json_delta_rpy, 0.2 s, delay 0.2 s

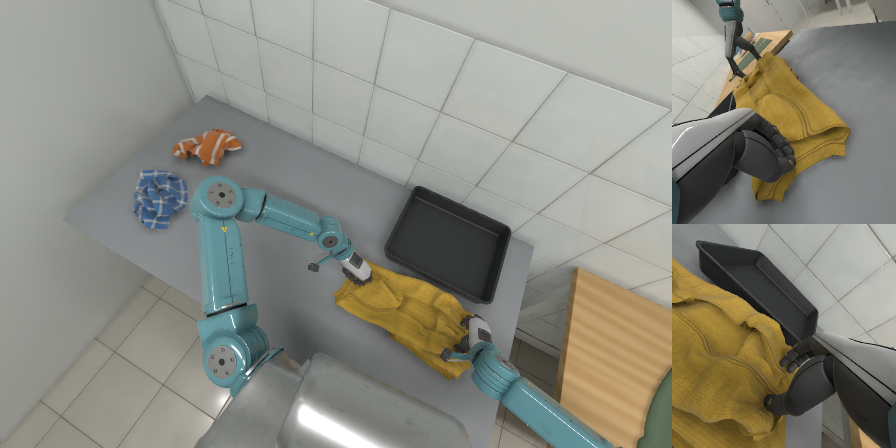R 511 -138 841, 0 0 -100, 99 17 1, 50, tips 16 20 125, 21 85 126, 4 84 125. L 463 190 795, 0 0 -100, -26 97 0, 0, tips 16 -42 121, 20 -55 123, 5 -59 124. Base. Camera 158 97 1692, 41 25 -88, 63 -77 7

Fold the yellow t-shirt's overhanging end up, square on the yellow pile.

{"right": {"grip": 0.43, "thumb": {"thumb_x": -0.1, "thumb_y": -2.1, "thumb_z": 0.5}, "middle": {"middle_x": 0.0, "middle_y": -1.1, "middle_z": 0.0}}, "left": {"position": {"x": -0.1, "y": 3.1, "z": -0.5}, "grip": 0.10, "thumb": {"thumb_x": -1.1, "thumb_y": 7.6, "thumb_z": 1.7}, "index": {"index_x": -0.1, "index_y": -5.0, "index_z": 2.0}, "middle": {"middle_x": -1.0, "middle_y": -2.2, "middle_z": 1.0}}}
